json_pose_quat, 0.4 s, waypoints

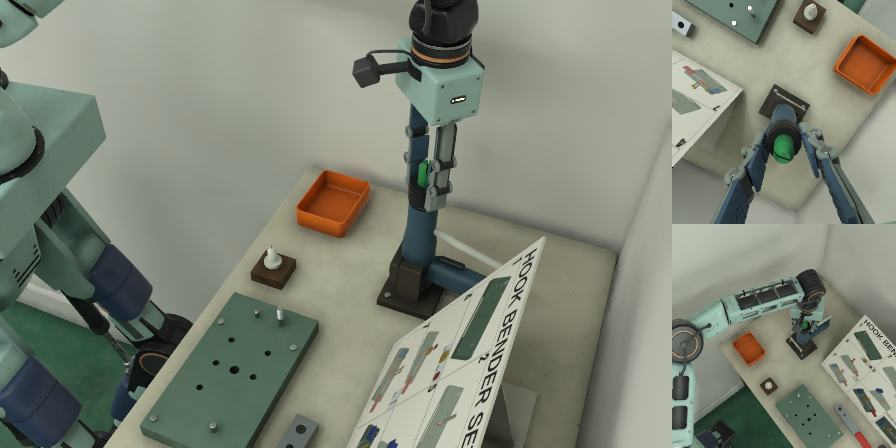R 600 98 202, 0 0 -100, -61 79 0, 41. Base. Camera 682 -602 791, -20 70 -69, 96 27 0
{"arm": {"position": [0.600, 0.098, 0.202], "rotation": [0.000, -0.322, 0.947, 0.000], "gripper": 0.041}, "base": [0.000, 0.000, 0.000]}

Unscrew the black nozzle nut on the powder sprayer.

{"arm": {"position": [0.600, 0.096, 0.203], "rotation": [0.001, -0.684, 0.729, 0.000], "gripper": 0.030}}
